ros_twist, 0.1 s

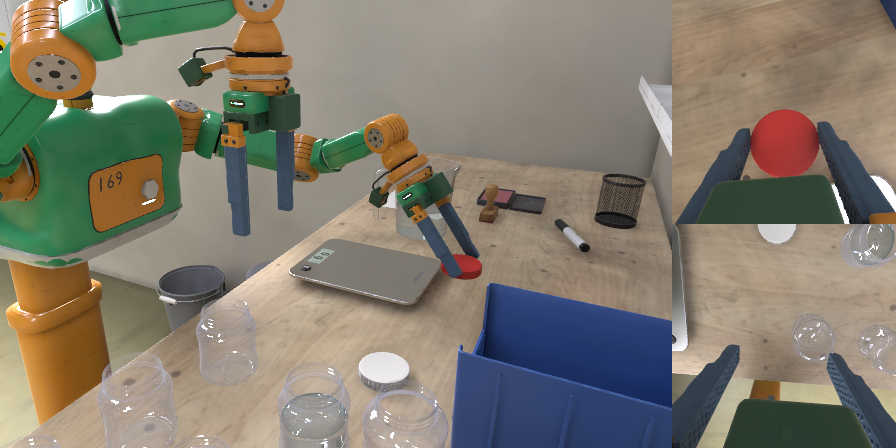R 396 -42 195, 0 0 -100, 0 -100 0, 80. L 575 223 60, 62 -8 -78, -15 -99 -2, 60. Camera 715 -507 399, -41 84 -37, 90 44 1

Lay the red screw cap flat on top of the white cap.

right_twist: {linear: {x: 0.000, y: 0.000, z: 0.000}, angular: {x: 0.00, y: 0.00, z: 0.00}}
right_gripper: {position: 0.080}
left_twist: {linear: {x: -0.024, y: -0.184, z: 0.000}, angular: {x: 0.07, y: 0.09, z: -0.67}}
left_gripper: {position: 0.050}
